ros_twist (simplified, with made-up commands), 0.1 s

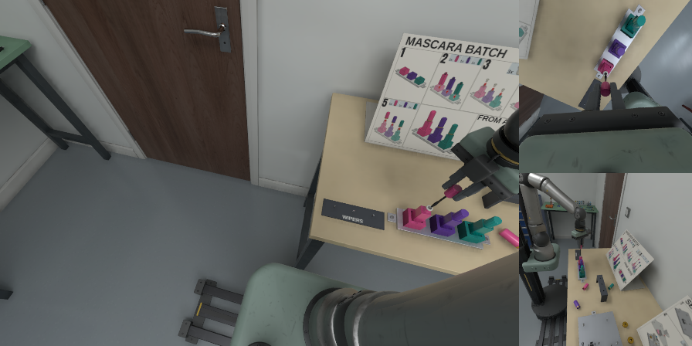R 327 -142 1029, 0 0 -100, -79 -61 0, 17. Base. Camera -1 169 1458, 51 14 -85, 27 -96 0

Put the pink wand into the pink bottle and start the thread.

twist: {linear: {x: 0.001, y: -0.004, z: -0.045}, angular: {x: 0.00, y: 0.00, z: 0.00}}
gripper: {position: 0.011}
cmd_vel: {linear: {x: 0.000, y: 0.000}, angular: {z: 0.00}}
